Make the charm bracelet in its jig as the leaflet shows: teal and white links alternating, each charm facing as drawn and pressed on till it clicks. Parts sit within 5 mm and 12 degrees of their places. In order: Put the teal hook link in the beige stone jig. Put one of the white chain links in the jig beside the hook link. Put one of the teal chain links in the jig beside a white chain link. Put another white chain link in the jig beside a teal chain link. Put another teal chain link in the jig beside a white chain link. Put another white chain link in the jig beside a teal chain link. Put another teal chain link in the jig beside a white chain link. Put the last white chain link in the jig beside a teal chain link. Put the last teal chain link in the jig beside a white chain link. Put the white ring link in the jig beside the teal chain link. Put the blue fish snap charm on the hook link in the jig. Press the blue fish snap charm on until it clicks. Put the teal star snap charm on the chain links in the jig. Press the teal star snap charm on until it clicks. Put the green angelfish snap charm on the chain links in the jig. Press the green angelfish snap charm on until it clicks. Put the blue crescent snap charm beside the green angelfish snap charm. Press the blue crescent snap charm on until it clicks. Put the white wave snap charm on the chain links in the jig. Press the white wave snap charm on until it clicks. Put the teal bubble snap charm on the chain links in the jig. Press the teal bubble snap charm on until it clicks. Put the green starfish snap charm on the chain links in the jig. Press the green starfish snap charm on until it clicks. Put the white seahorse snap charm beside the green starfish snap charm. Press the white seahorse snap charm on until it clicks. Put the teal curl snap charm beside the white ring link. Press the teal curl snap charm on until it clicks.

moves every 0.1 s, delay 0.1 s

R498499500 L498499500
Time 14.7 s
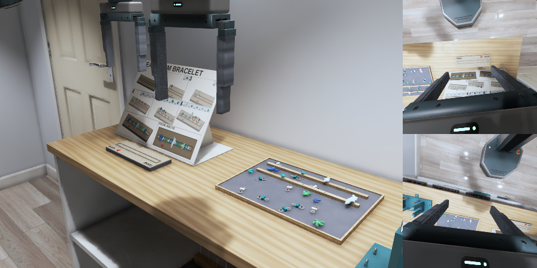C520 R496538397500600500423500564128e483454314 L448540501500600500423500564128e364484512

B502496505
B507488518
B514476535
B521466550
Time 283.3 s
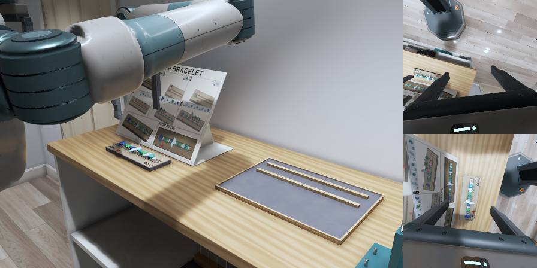C520 R453575506500600499429499430128e517504450 L362540515500600500406500534128e282491496

hold
hold
R500500499
hold
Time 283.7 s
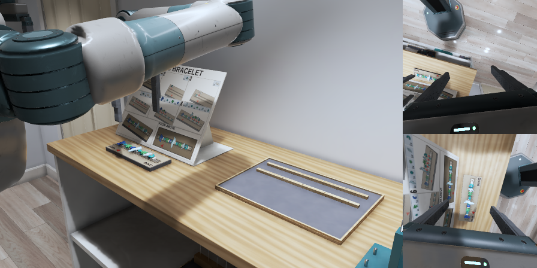C520 R453577506500600499430500429128e517505450 L363539514500600500406500534128e282491496

hold
hold
hold
hold
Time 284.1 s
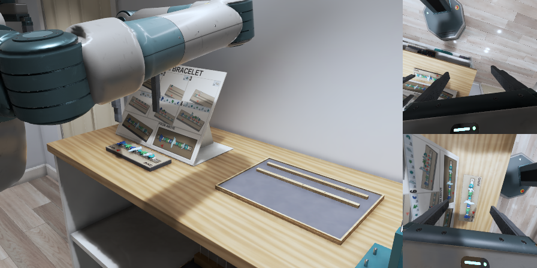C520 R453577507500600499430500429128e517506450 L363540514500600500406500534128e282491496

hold
hold
hold
hold
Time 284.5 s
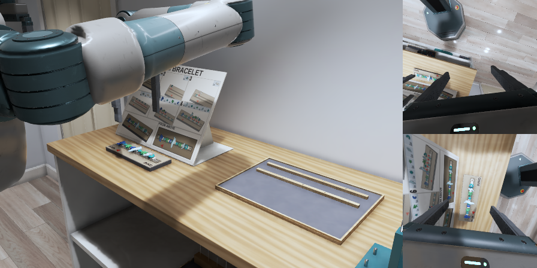C520 R453577506500600499430500429128e517506450 L363540514500600500406500534128e282491496

done
